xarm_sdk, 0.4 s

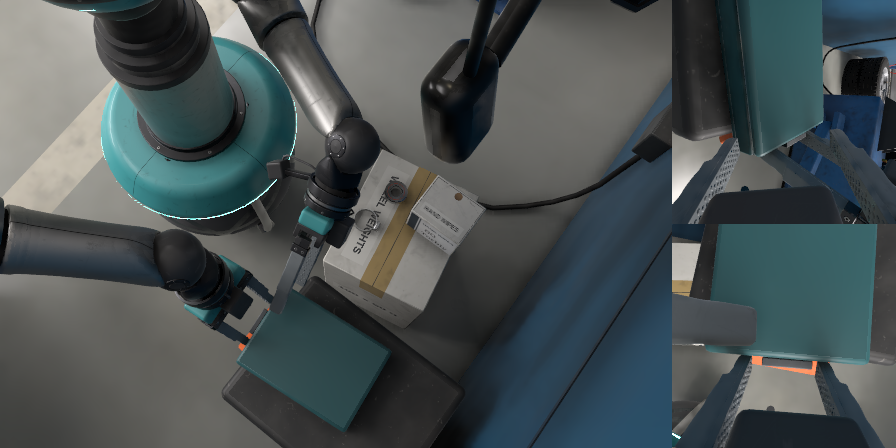R 398 90 534, 22 26 -94, 77 -63 1, 56. L 371 148 573, 64 -46 -62, 50 -37 79, 80. Camera 516 195 1473, -25 3 -97, 13 99 0
right.set_servo_cartesian([398.3, 90.3, 534.4, 179.7, -20.0, 50.8])
right.set_gripper_position(595)
left.set_servo_cartesian([370.6, 148.0, 573.3, 128.1, -0.6, 54.2])
left.set_gripper_position(850)

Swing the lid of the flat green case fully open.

right.set_servo_cartesian([399.1, 90.3, 534.5, 179.6, -20.1, 50.8])
right.set_gripper_position(255)
left.set_servo_cartesian([370.2, 148.0, 573.2, 128.2, -0.6, 54.2])
